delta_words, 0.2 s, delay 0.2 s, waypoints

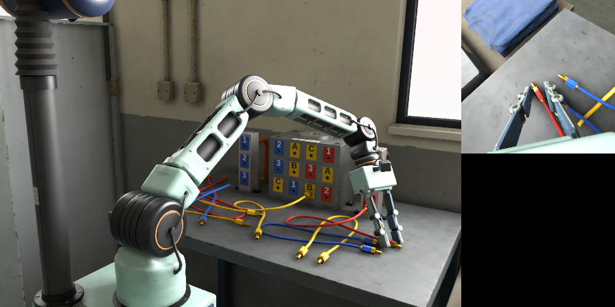R 398 448 1013, 21 87 -46, -91 0 -41, 30. Base. Camera 474, 0 23 97, 100 0 0

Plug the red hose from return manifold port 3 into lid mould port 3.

R left 5 away 10 ccw 11 B500500500
